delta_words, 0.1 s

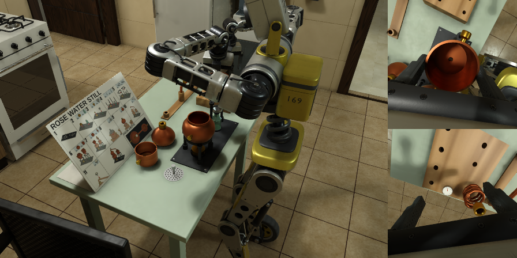R 162 773 1464, 0 100 0, -99 0 -15, 108. L 99 679 1195, 7 97 25, 97 0 -26, 88. Base. Camera 945, 0 62 78, 100 0 0

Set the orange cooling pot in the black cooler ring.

R right 0 L right 0 open 22 B500500500
